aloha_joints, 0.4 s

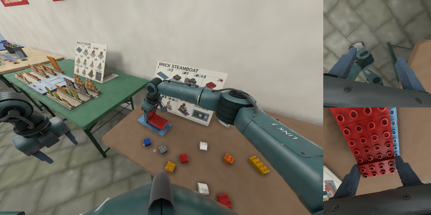R joints 82 0 -91 57 83 -72 4, 566 66 823, 14 18 -97, -81 59 0, 63. L joints 104 90 -105 129 -91 89 -82, 317 366 882, 0 0 -100, 85 -52 0, 73. Torso joints 320. Base. Head 0 40. Camera 114 0 1258, 77 0 -64, 0 -100 0
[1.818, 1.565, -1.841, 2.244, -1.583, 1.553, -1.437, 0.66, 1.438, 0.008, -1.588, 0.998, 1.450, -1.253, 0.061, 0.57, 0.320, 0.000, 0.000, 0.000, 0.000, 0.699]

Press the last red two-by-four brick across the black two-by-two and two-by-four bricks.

[1.813, 1.560, -1.846, 2.237, -1.586, 1.546, -1.439, 0.66, 1.417, -0.005, -1.618, 0.963, 1.457, -1.217, 0.044, 0.48, 0.322, 0.000, 0.000, 0.000, -0.001, 0.699]
